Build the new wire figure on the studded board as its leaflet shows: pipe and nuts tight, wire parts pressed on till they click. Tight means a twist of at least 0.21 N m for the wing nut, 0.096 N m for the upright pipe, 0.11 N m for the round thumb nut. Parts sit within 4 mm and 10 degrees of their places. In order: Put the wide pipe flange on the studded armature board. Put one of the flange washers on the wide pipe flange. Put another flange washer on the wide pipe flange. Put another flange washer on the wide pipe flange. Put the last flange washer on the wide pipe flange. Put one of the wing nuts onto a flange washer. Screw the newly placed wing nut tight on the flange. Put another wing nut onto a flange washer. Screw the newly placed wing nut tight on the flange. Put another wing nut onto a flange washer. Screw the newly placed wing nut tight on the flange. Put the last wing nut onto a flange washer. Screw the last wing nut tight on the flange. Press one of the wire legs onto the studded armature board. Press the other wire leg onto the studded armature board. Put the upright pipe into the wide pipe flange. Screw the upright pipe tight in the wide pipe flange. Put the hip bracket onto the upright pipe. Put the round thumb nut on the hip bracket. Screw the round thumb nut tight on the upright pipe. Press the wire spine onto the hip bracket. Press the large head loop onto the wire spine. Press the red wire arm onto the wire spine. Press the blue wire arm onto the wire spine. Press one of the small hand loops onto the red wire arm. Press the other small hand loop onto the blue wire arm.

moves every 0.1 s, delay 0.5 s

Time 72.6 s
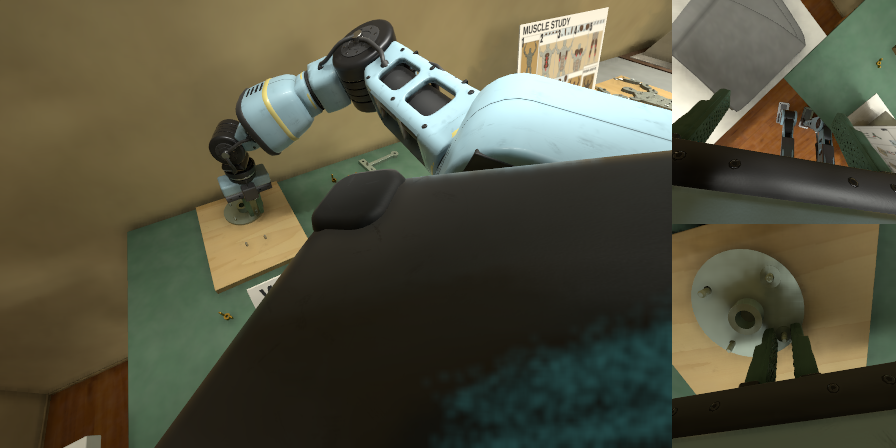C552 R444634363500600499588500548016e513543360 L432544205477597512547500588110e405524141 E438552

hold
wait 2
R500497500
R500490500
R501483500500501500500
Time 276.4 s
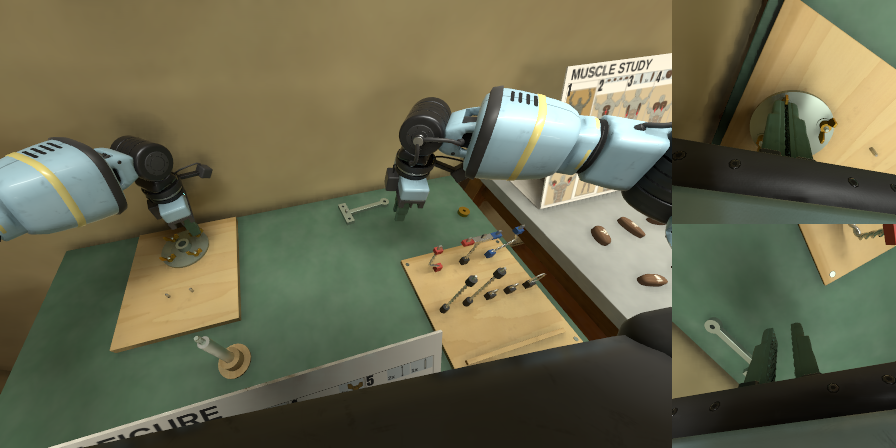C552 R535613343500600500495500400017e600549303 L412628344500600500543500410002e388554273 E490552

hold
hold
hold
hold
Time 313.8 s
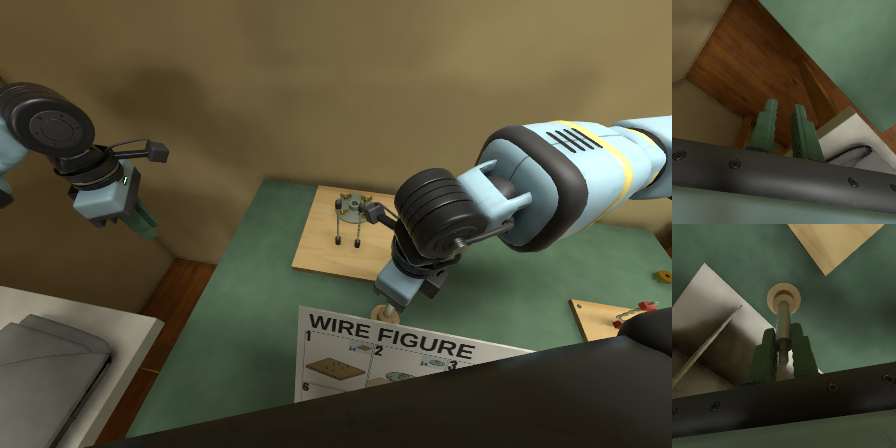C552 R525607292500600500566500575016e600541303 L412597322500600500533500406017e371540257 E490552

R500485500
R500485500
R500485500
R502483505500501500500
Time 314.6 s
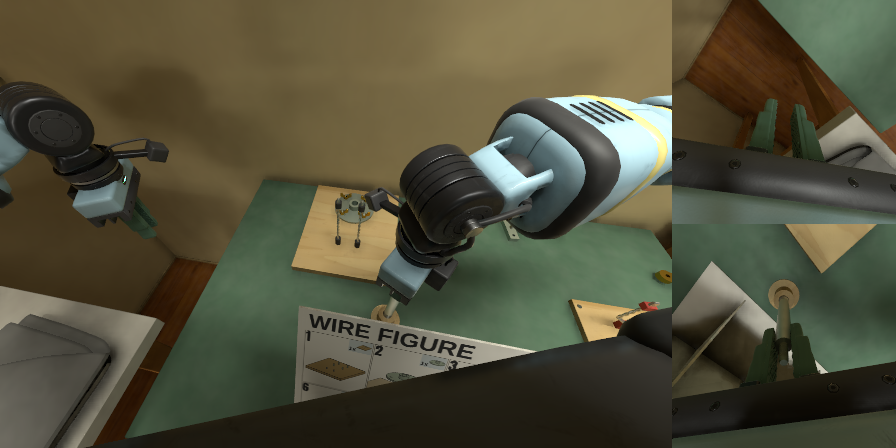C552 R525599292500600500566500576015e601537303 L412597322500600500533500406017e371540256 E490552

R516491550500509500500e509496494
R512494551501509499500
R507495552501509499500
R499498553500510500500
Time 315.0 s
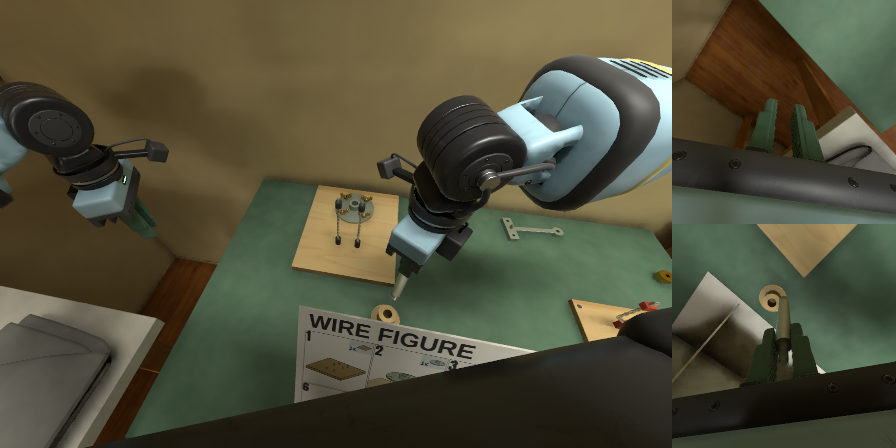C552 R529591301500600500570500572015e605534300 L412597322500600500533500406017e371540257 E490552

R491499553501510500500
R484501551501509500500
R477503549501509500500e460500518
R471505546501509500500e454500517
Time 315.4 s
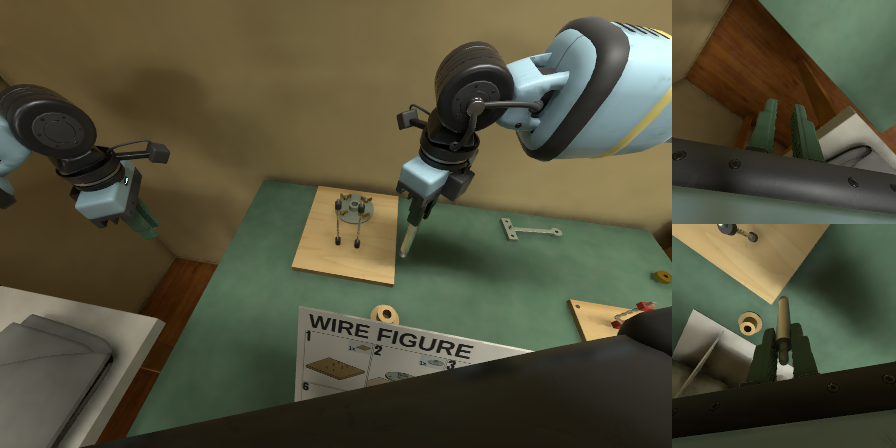C552 R535588323500600499579500561015e608533298 L412598322500600500533500406017e371540257 E490552

R467507543501509500500
R465510538501509500500
R465515534501508499500
R472515525501506499500
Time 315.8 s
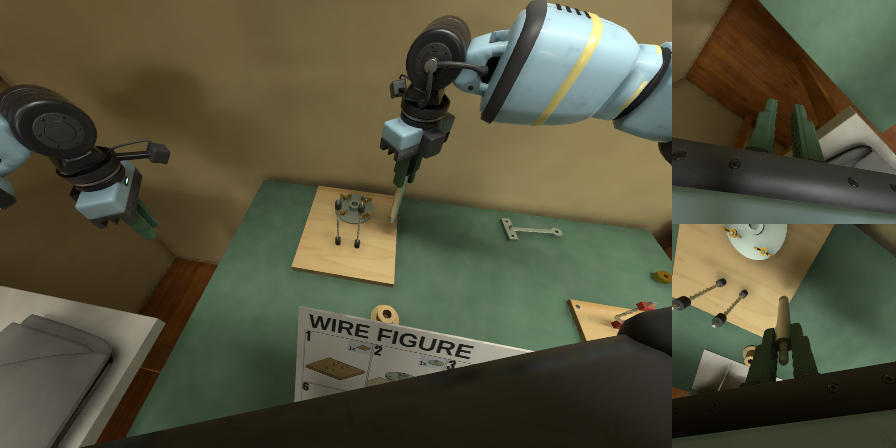C552 R531588346500600499587501549015e598534304 L412598322500600500533500406017e371540257 E490552

R482515513501503500500
R491511506
hold
hold
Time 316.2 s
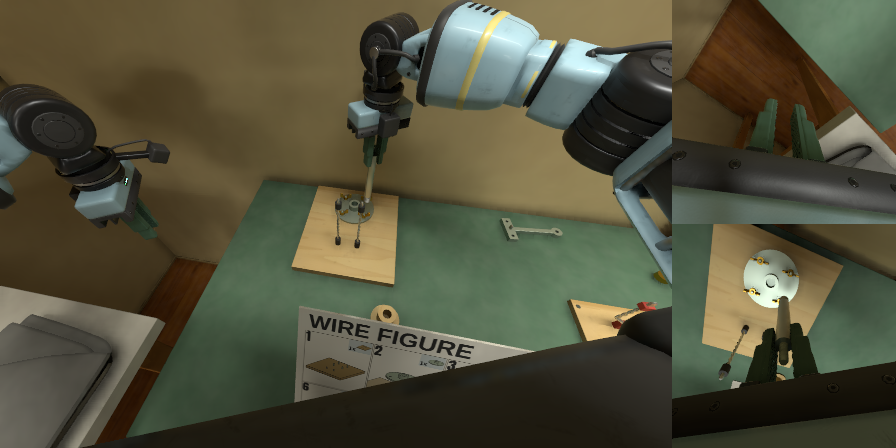C552 R518592364500600499593501537015e576536311 L412598322500600500533500406017e371540257 E490552

R500500500500501500500
R500500500
R500500499500500500500
R500500497
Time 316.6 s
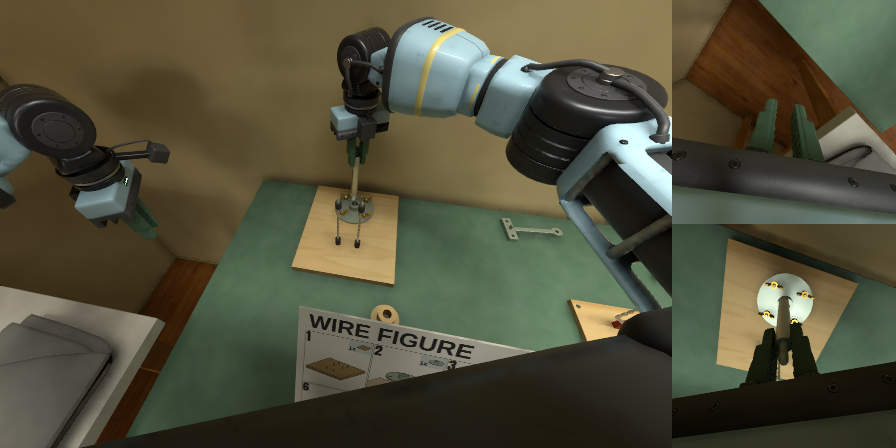C552 R511597370500600499595500533015e562540312 L412598322500600500533500406017e371540257 E490552

R501500495
R502500495
R502501495
R502501495
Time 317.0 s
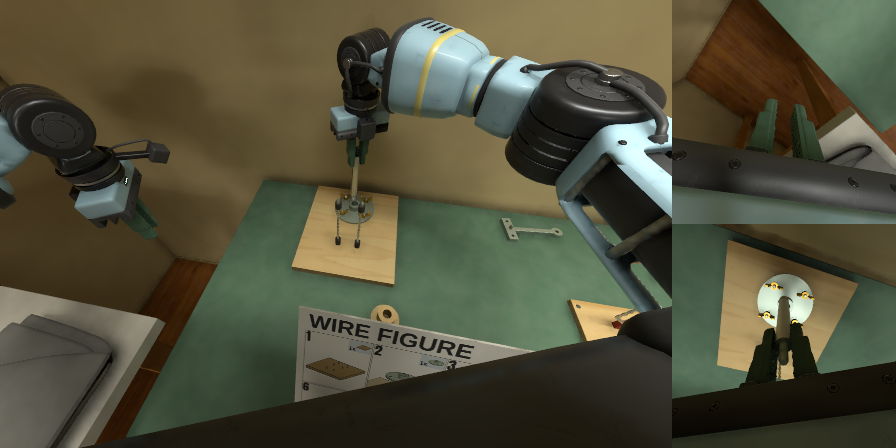C552 R511597370500600499595500532015e561540312 L412598322500600500533500406017e371540257 E490552

R501502496
R501502498
R500502499
R500502500
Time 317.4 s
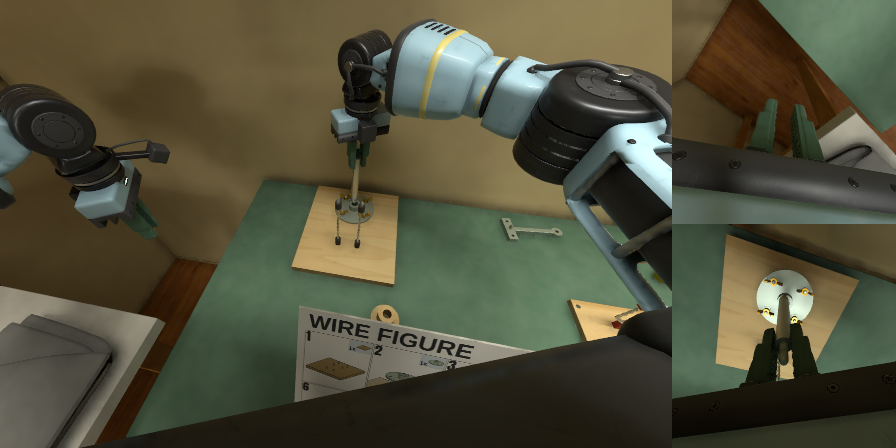C552 R512598368500600500595500532015e564540312 L412598322500600500533500406017e371540257 E490552

R500503500
R500505500
R500506500
R500504500
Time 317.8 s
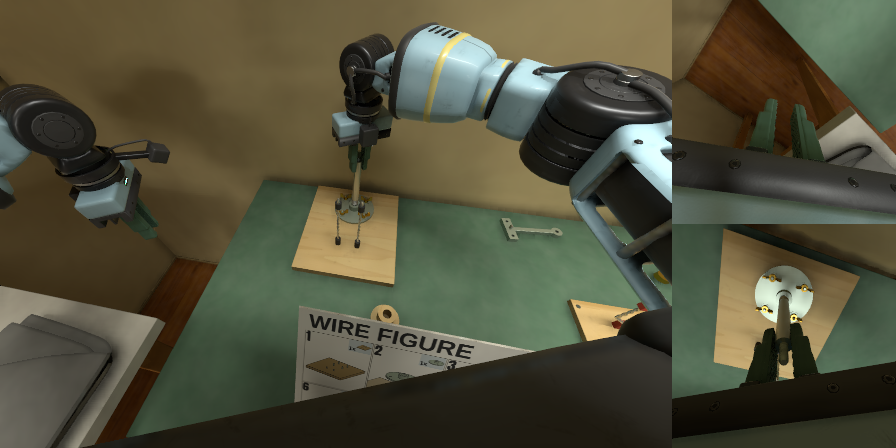C552 R513599367500600500595500532015e566540312 L412598322500600500533500406017e371540257 E490552

R500503500
R500502500
R500499500
hold
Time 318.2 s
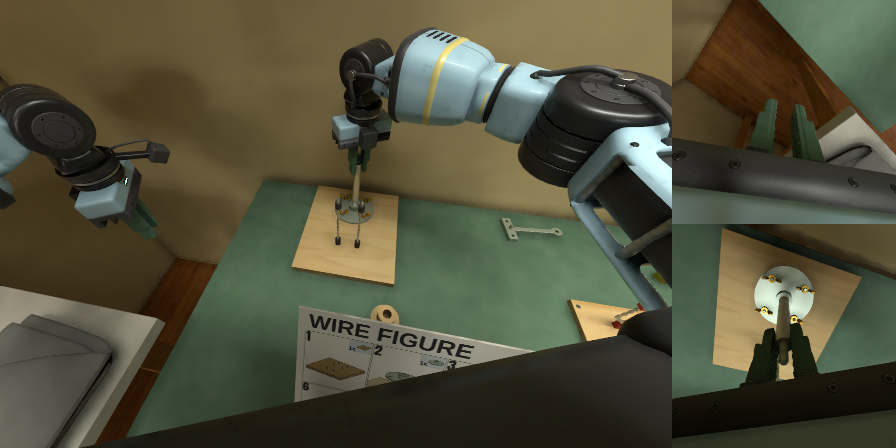C552 R512600367500600500595500532015e566541312 L412598322500600500533500406017e371540257 E490552

hold
hold
hold
hold
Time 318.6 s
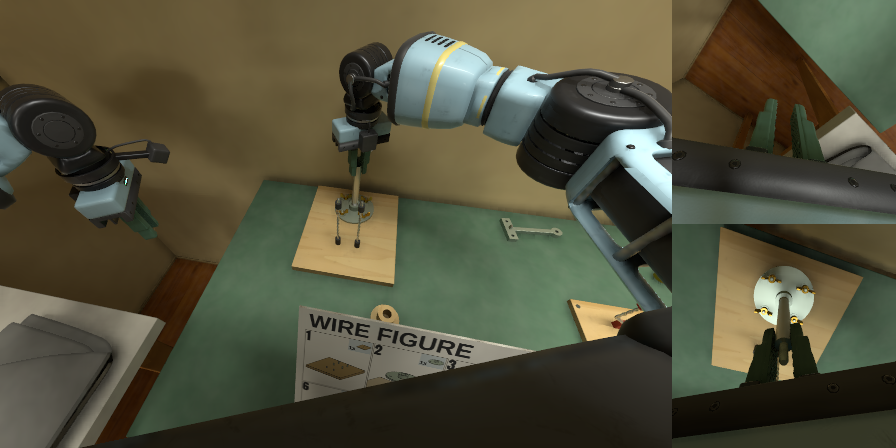C552 R512601367500600500595500532015e566542312 L412598322500600500533500406017e371540257 E490552

R500499500500522500500
R500500500500544500500
R500500500500552500500
R500500500500552500500
R500500500500552499500
R500500500500552499500
R500500500500552499500
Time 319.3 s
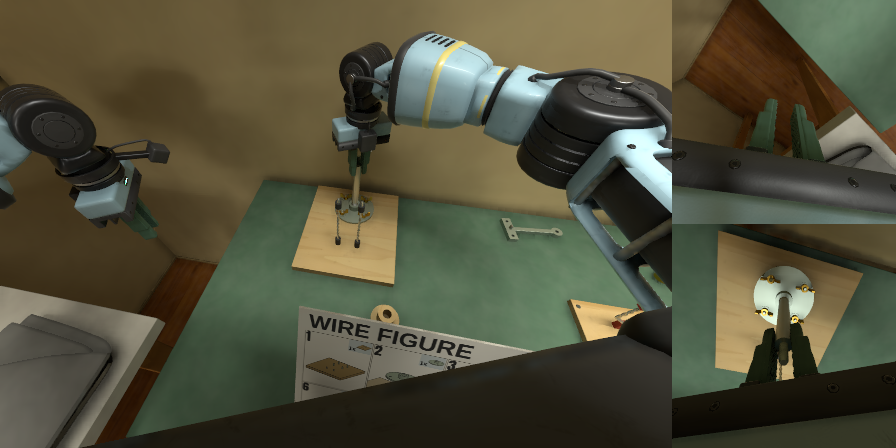C552 R512601367500600500598500519015e566541312 L412598322500600500533500406017e371540257 E490552

R500500500500552499500
R501500500500552499500e497496501
R501500500499552499500
R501500500499552499500
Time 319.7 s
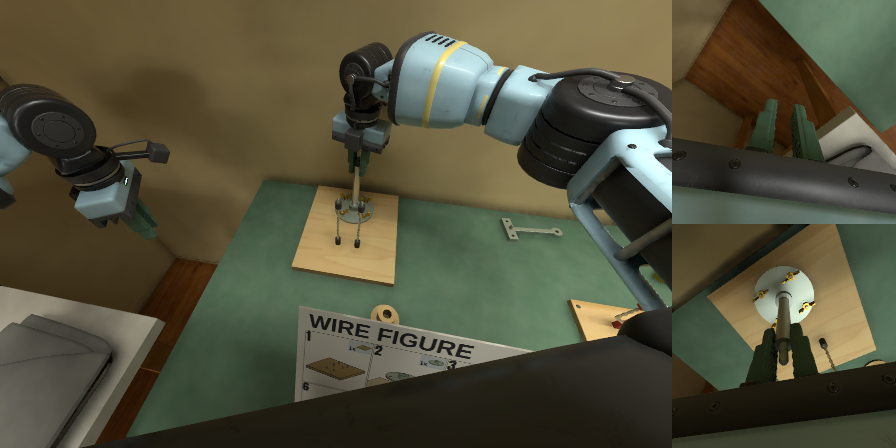C552 R512601367500600500583500444015e566541312 L412598322500600500533500406017e371540257 E490552

R501500500500552499500
R501500500499552499500
R501500500499549499500
R500500500499530499500
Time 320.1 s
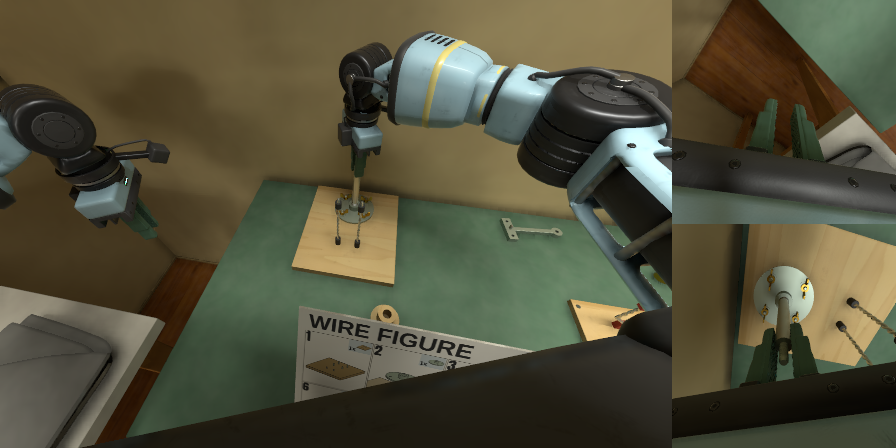C552 R512601367500600500517500401015e566541312 L412598322500600500533500406017e371540257 E490552

R500500500499510499500
hold
hold
R501500500500501500510
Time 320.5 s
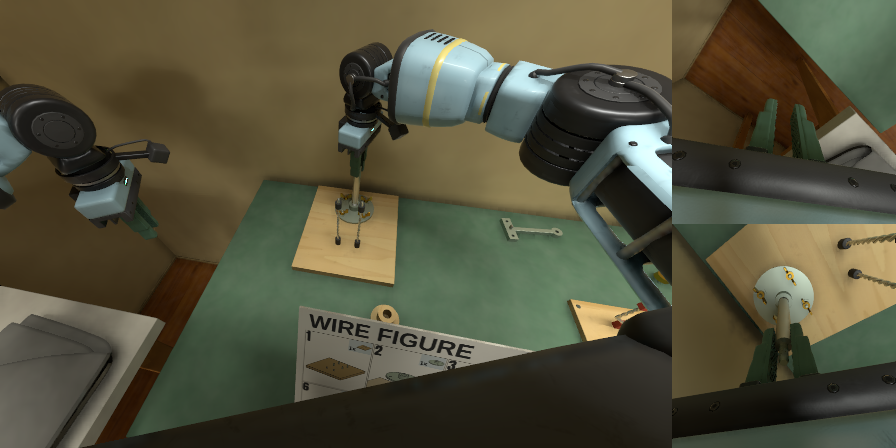C552 R512602367500600500442500419015e566540312 L412598322500600500533500406017e371540257 E490552

R501500500500501500507
R500500500
hold
R500500499500487500500
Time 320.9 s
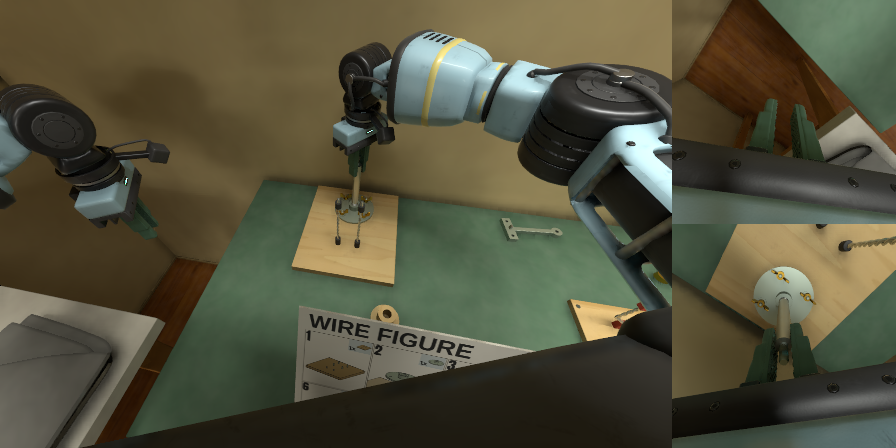C552 R512602367500600500422500437015e565540312 L412598322500600500533500406017e371540257 E490552

R500500500500464500500
R500500500500449500500
R500500500500444500500
R500500500500443500500e500499500
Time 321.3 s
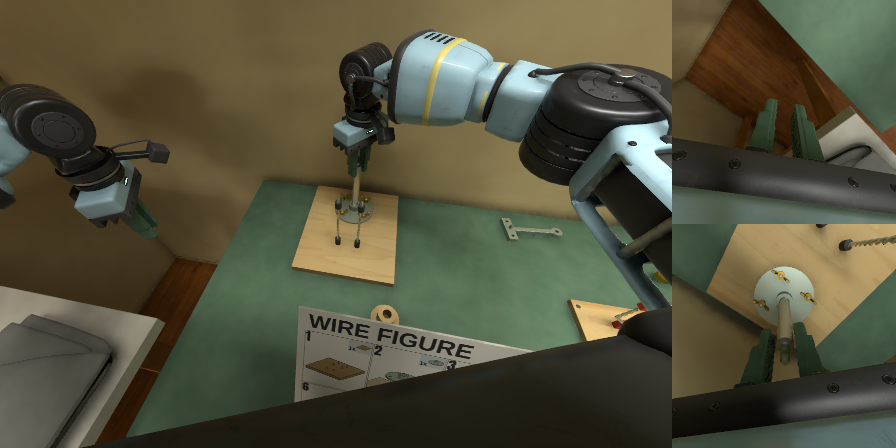C552 R512602367500600500422500438022e565540312 L412598322500600500533500406017e371540257 E490552

R500500500499444500500
R500499500499444501500
R500500500500444501500
R500500500500444500500
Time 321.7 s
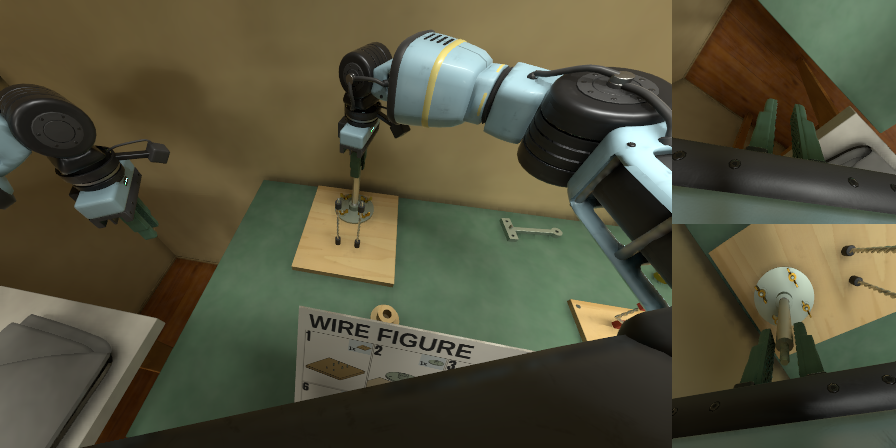C552 R512601367500600500468500405022e565540312 L412598322500600500533500406017e371540257 E490552

R500500500500444500500
R500500500500444500500
R500500500500444500500
R500500500500444501500
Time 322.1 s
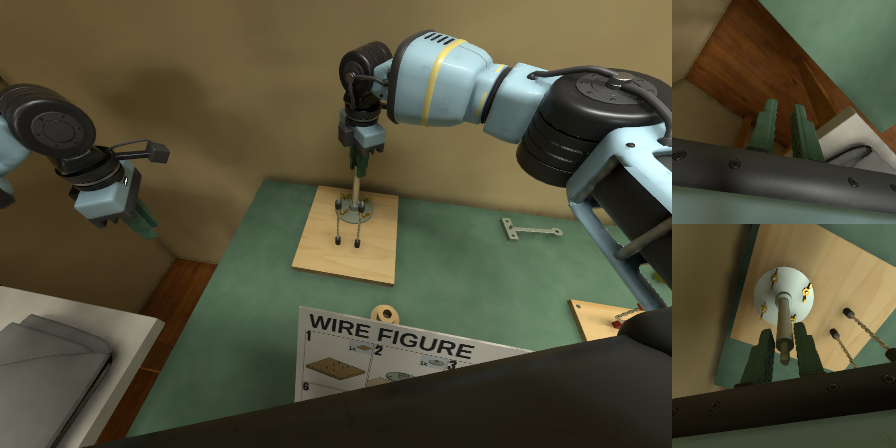C552 R512601367500600499560500420022e566541312 L412598322500600500533500406017e371540257 E490552

R500500500500444501500
R500500500500457500478e499497500
R500500500500479500500
R500499500
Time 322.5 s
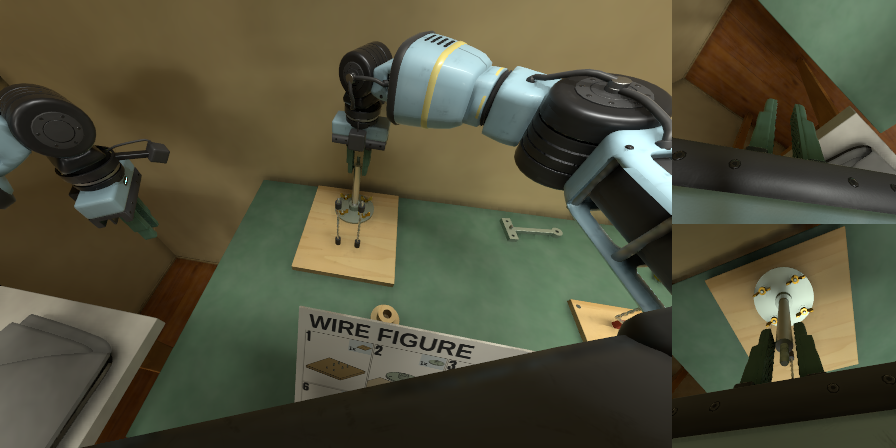C552 R512601367501600500598499482022e565542312 L412598322500600500533500406017e371540257 E490552

hold
R500500500500513500500
R500500500500536500500
R500500500500551500500
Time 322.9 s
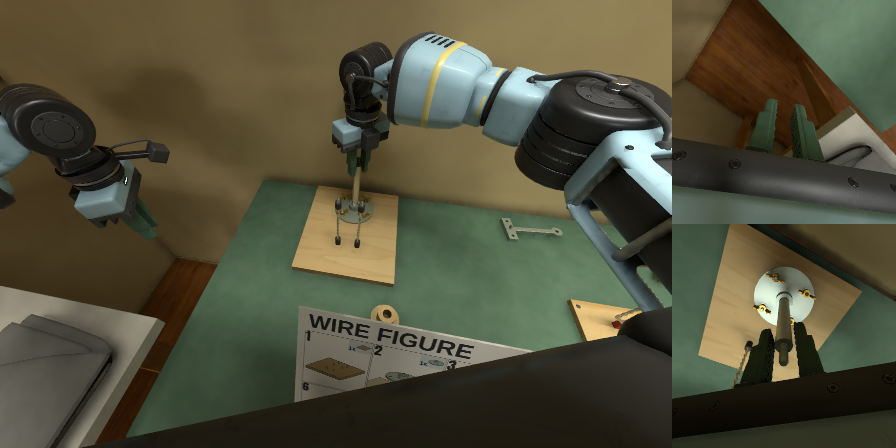C552 R512601367500600499587500550017e566542312 L412598322500600500533500406017e371540257 E490552

R500500500500555500500
R500500500500556499500
R500500500500557499500
R500500500500556500500
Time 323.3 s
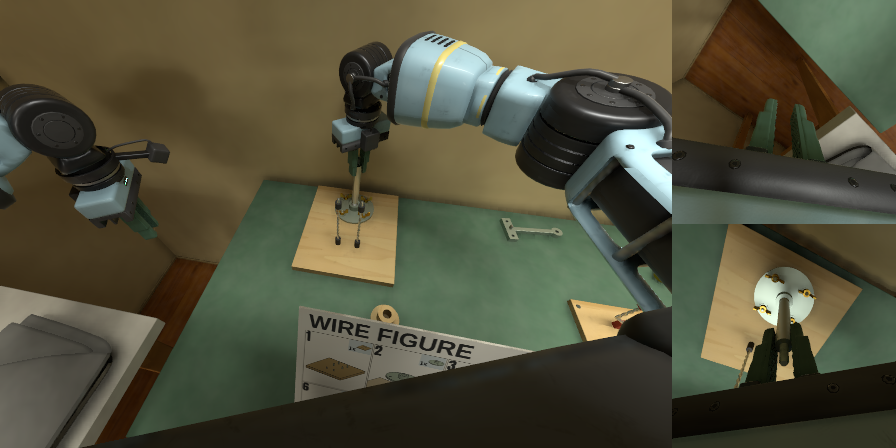C552 R512601367500600500593500537016e566542312 L412598322500600500533500406017e371540257 E490552

R500500500500556500500
R500500500500556499500
R500500500500556499500e498496500
R500500500500556500500
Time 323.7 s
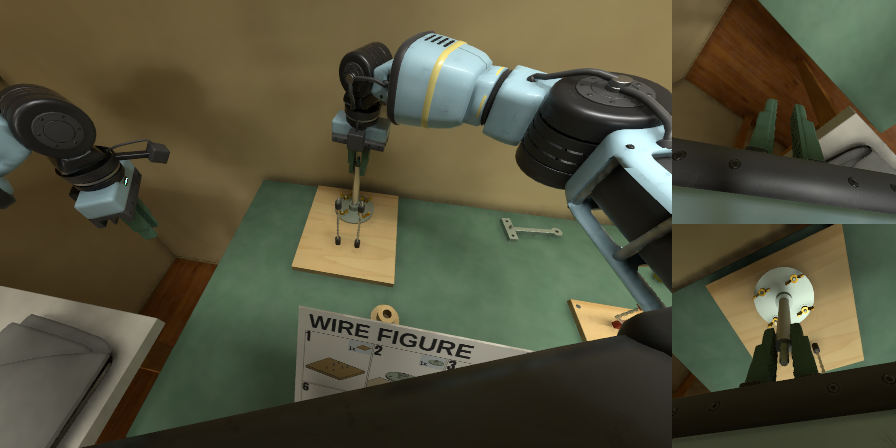C552 R512601367500600500589500455016e566541312 L412598322500600500533500406017e371540257 E490552

R500500500500556500500
R500500500499556499500
R500500500499556500500
R500500501500543500500
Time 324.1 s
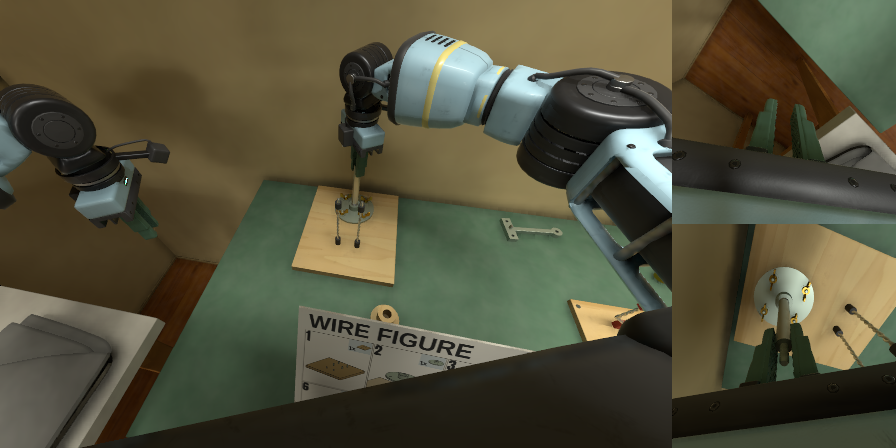C552 R512601367500600500525500403016e566541312 L412598322500600500533500406017e371540257 E490552

R499500501500521500500
hold
R500500501
hold
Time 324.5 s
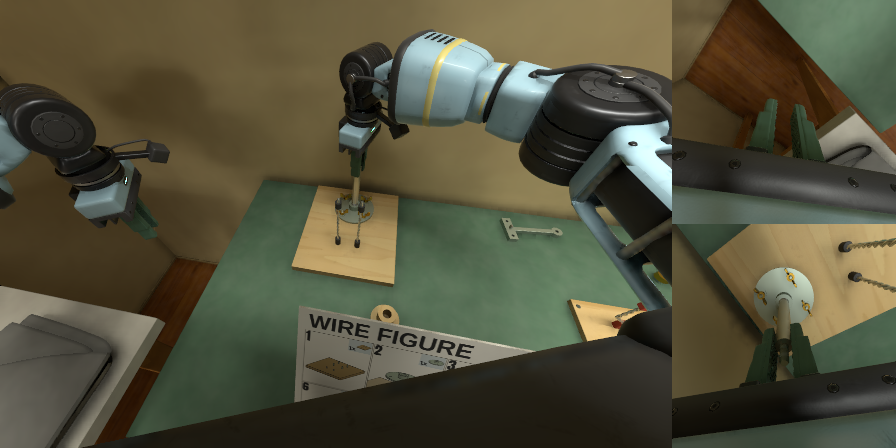C552 R512601367500600500443500418016e566540312 L412598322500600500533500406017e371540257 E490552

R500500500500500500500
hold
hold
hold
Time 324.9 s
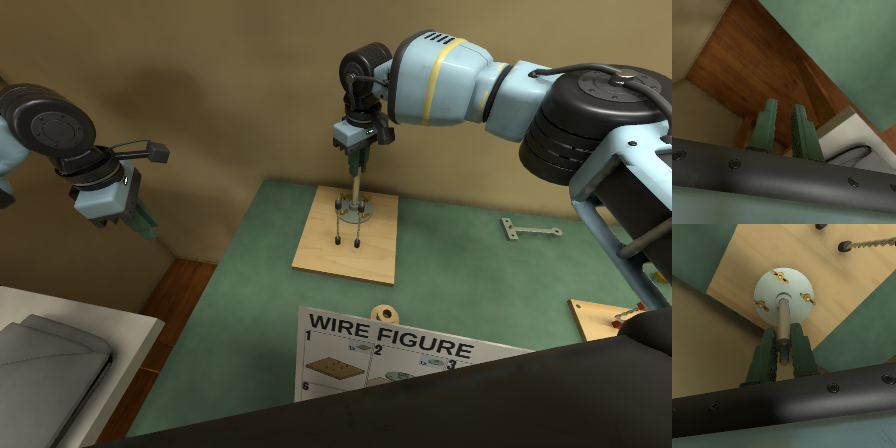C552 R512601367500600500422500438016e566540312 L412598322500600500533500406017e371540257 E490552

R500500500500500500510
R500500500500500500506
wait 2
R500500500500491500500
R500500500500470500500
R500500501500453500500
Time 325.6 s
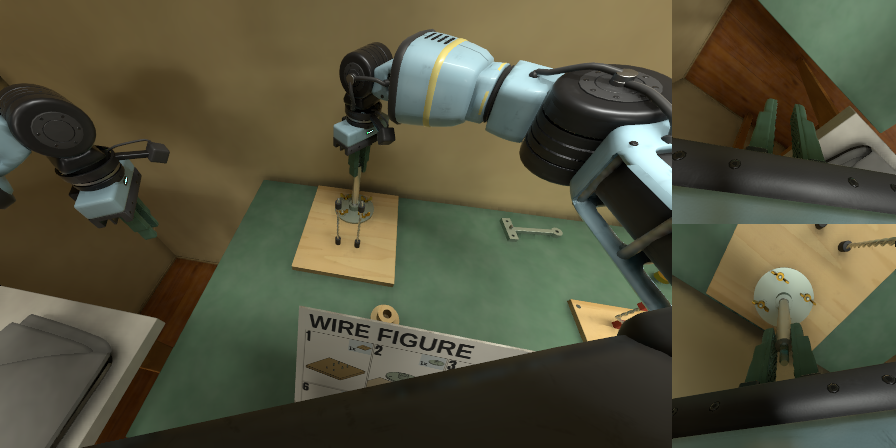C552 R512601367500600500422500438023e566540312 L412598322500600500533500406017e371540257 E490552

R500500500500446500500
R499500500500444500500
R500500500500444500500
R500500500499444500500
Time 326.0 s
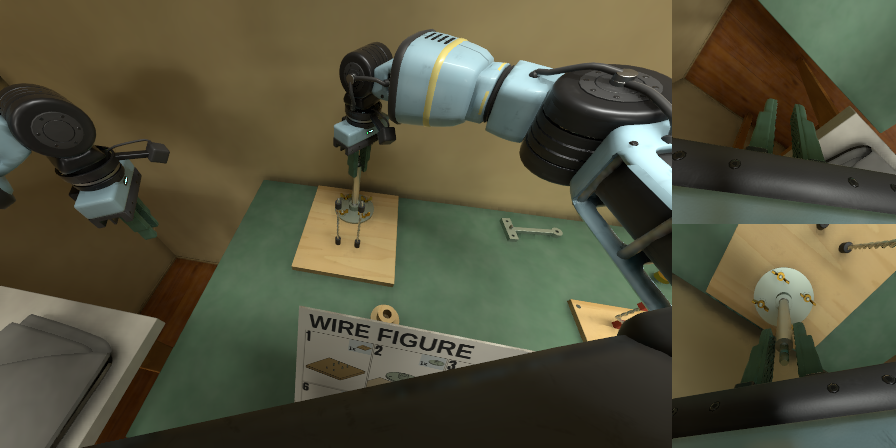C552 R512601367500600500425500434022e566540312 L412598322500600500533500406017e371540257 E490552

R500500500499444501500
R500500500500444501500
R500500500500444500500
R500500500500444500500
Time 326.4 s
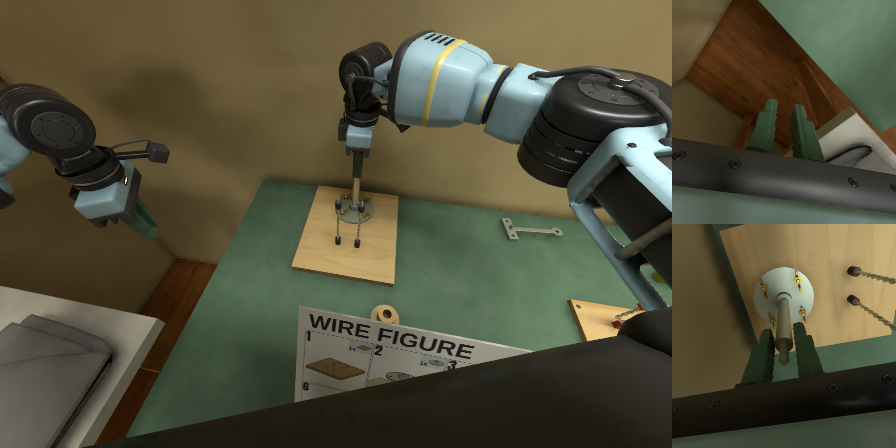C552 R512601367500600500494500400022e566541312 L412598322500600500533500406017e371540257 E490552

R500500500500444501500
R500499500500444501500e501498500
R500499500500444500500
R500500500500451500478
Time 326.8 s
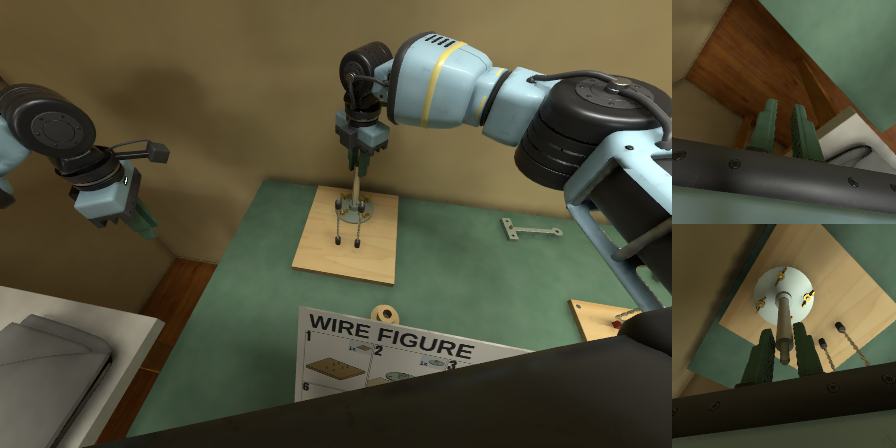C552 R512601367500600499571500430022e566542312 L412598322500600500533500406017e371540257 E490552

R500500500500472500500
hold
hold
R500500500500508500500
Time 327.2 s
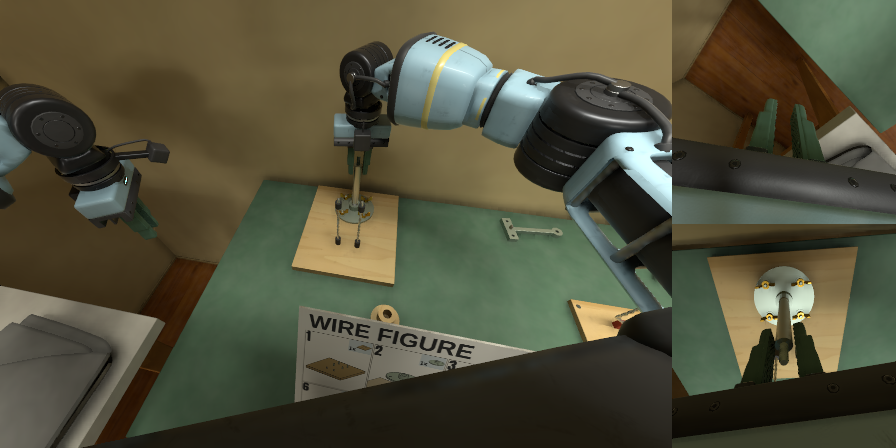C552 R512601367500600499600500508022e566542312 L412598322500600500533500406017e371540257 E490552

R500501500500529500500
R500501500500547500500
R500501500500555500500
R500501500500556499500
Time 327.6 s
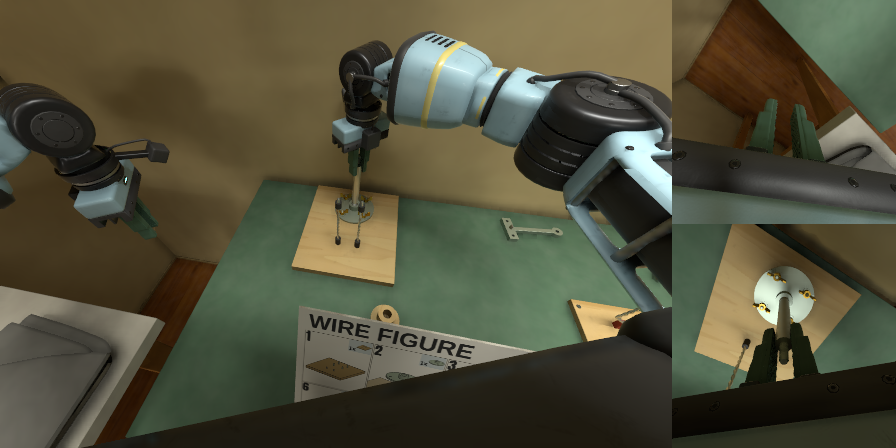C552 R512601367500600499586500551016e566542312 L412597322500600500533500406017e371540257 E490552

R500501500500556499500
R500501500500556499500e500496499
R500501500500556499500
R500501500500556499500
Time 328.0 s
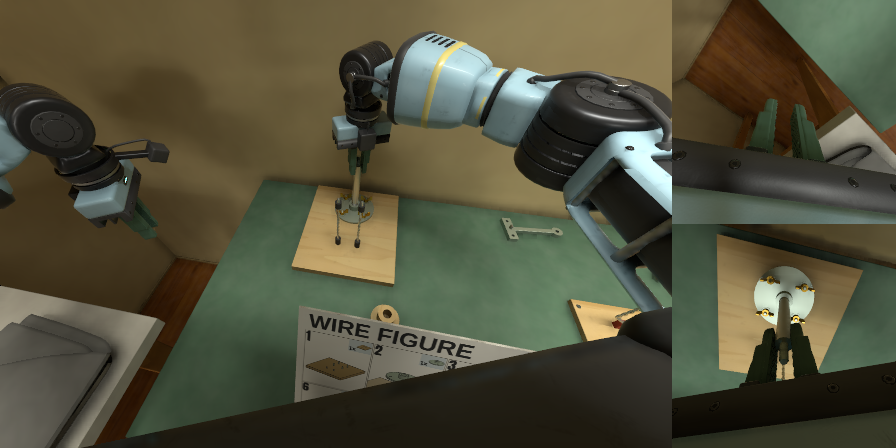C552 R512601367500600499599500514016e566542312 L412597322500600500533500406017e371540257 E490552

R500501500500556499500
R500501500500556499500
R500501500500556499500
R500501500499556499500
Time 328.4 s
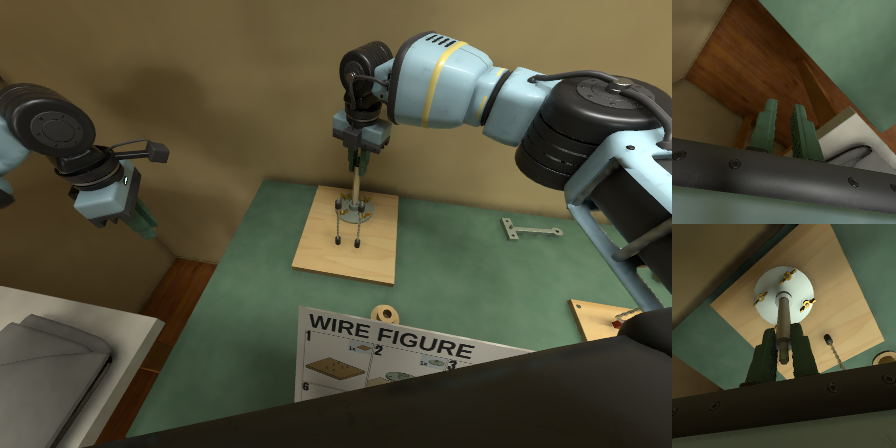C552 R512601367500600499576500434016e566542312 L412597322500600500533500406017e371540257 E490552

R500501500499556499500
R500501500499549499500
R500501500500528500500
hold
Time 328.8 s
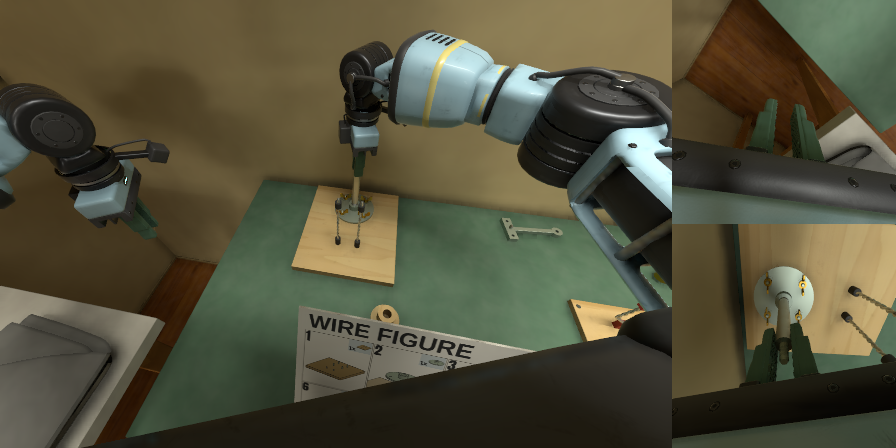C552 R512601367500600500499500400016e566541312 L412598322500600500533500406017e371540257 E490552

hold
R500501500500500500510
R500501500500500500506
R500501501500499500500
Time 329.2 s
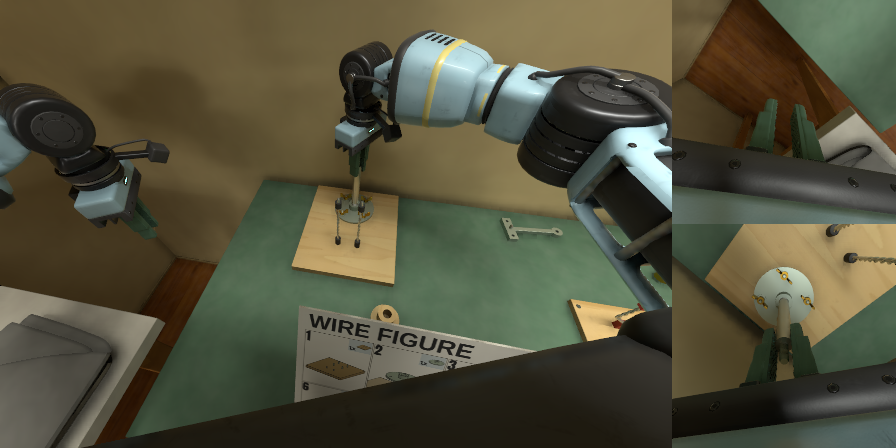C552 R512601367500600500427500432016e566541312 L412598322500600500533500406017e371540257 E490552

R500500501500483500500e498497500
R500499500500460500500
R499499500500447501500
R500500500500444500500
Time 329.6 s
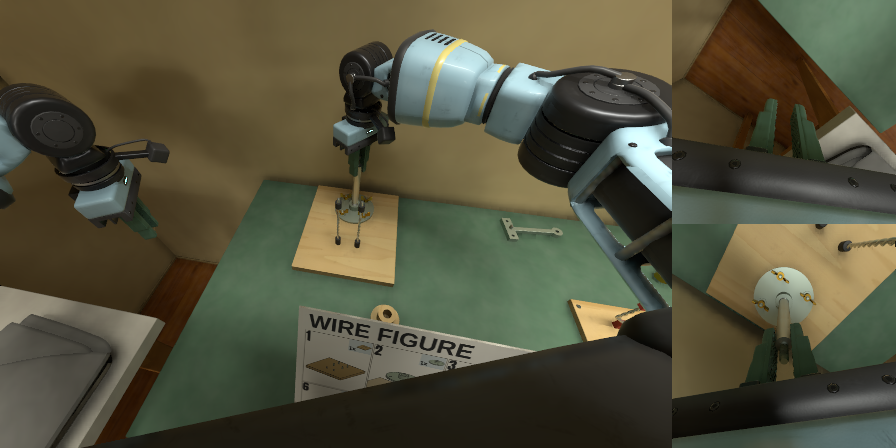C552 R512601367500600500422500438021e566541312 L412598322500600500533500406017e371540257 E490552

R500500500500444500500
R500500500500444500500
R500500500500444500500
R500499500500444500500
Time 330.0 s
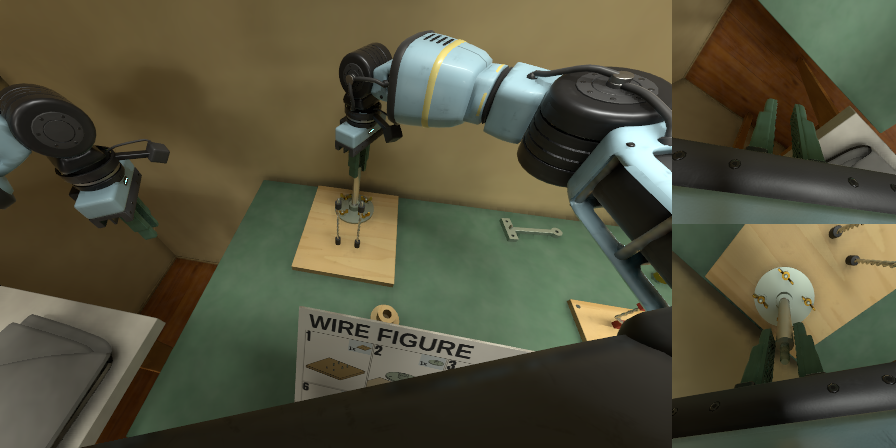C552 R512602367500600500443500418022e565540312 L412598322500600500533500406017e371540257 E490552

R500499500499443500500
R500500500499444500500
R500500500500444501500
R500500500500444501500
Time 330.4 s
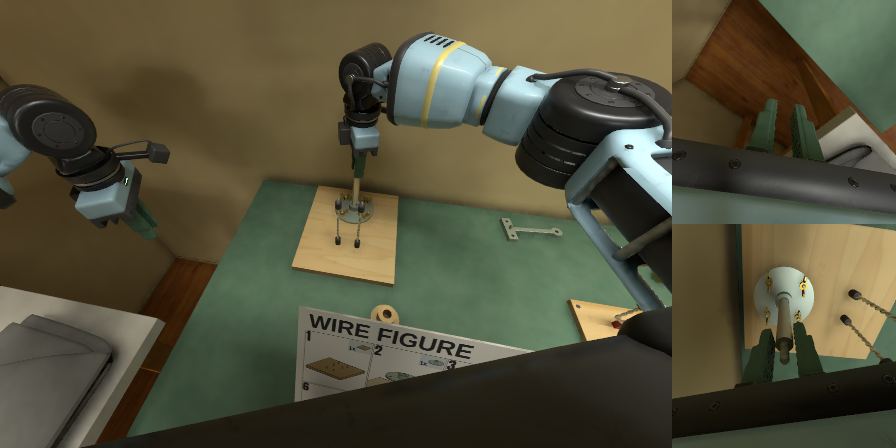C552 R512602367500600500525500403022e565542312 L412598322500600500533500406017e371540257 E490552

R500500500500444500500
R500500500500445500478
R500500500500461500500
R501500500500484500500
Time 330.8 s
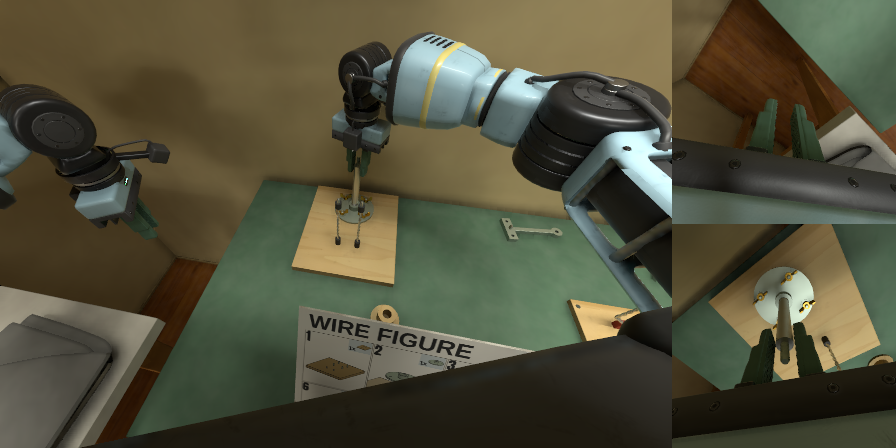C552 R512601367501600499590499456022e565542312 L412598322500600500533500406017e371540257 E490552

R500500500
hold
R500500500500517500500e500496500
R500501500500540500500
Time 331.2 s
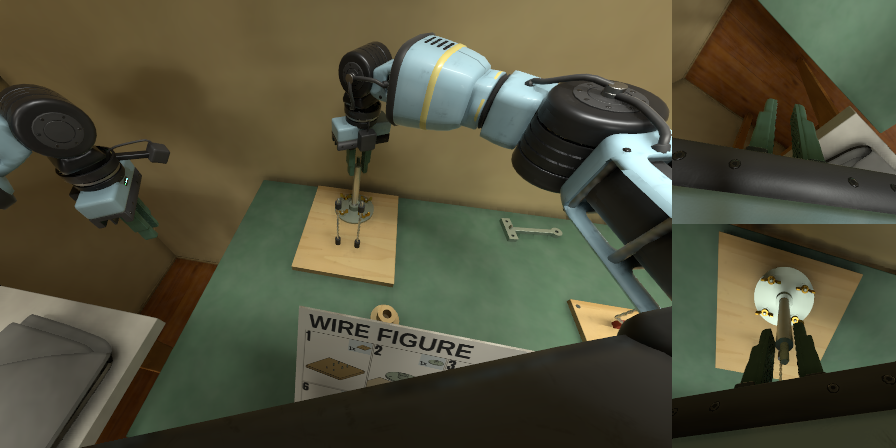C552 R512601367500600500592500538021e566543312 L412598322500600500533500406017e371540257 E490552

R500501500500553500500
R500501500500555500500
R500501500500556500500
R500501500500557499500
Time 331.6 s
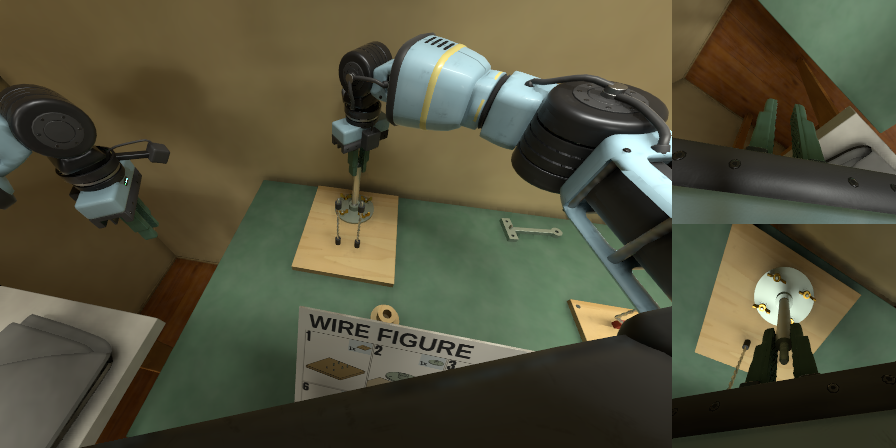C552 R512601367500600500586500551015e565543312 L412598322500600500533500406017e371540257 E490552

R500501500500556499500
R500501500500555500500
R500501500500556500500e499496501
R499501500500556499500
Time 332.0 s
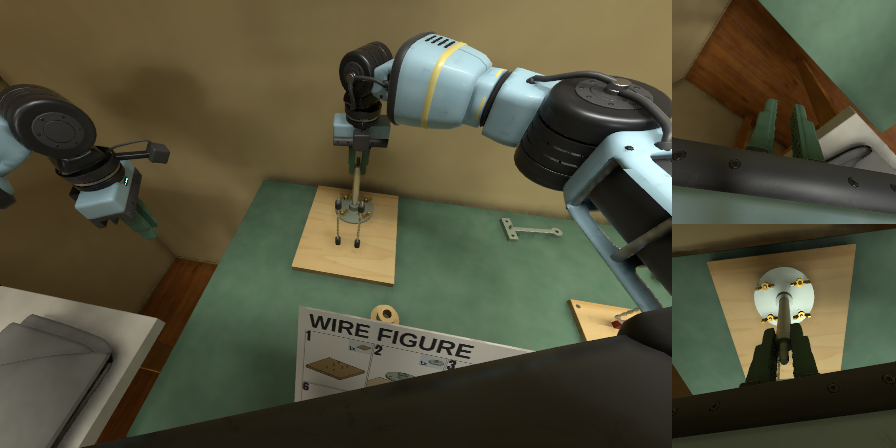C552 R512601367500600500598500482015e566542312 L412598322500600500533500406017e371540257 E490552

R499501500500556499500
R499501500500556500500
R499501501500557500500
R499501501500555500500
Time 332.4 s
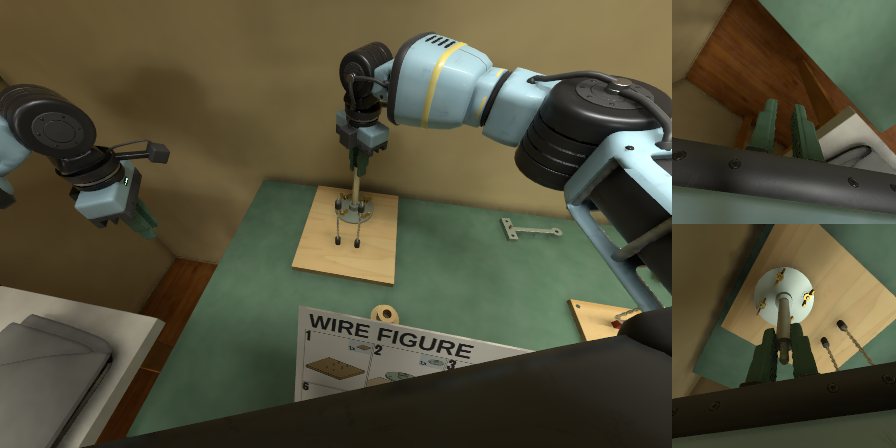C552 R512601367500600500551500414015e566542312 L412598322500600500533500406017e371540257 E490552

R499501501500539500500
R499501501500516500500
hold
hold
